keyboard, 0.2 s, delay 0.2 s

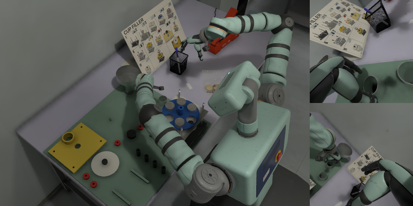R 152 898 1005, 0 100 0, -78 0 62, 81, tips 13 -10 103, 18 89 104, 3 90 105. L -56 1172 1025, 0 100 0, 12 0 -99, 39, tips 13 -4 105, 12 -74 106, 5 -36 62. Base. Camera 1993, -1 78 63, 100 1 0

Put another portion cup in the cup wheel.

L> f10
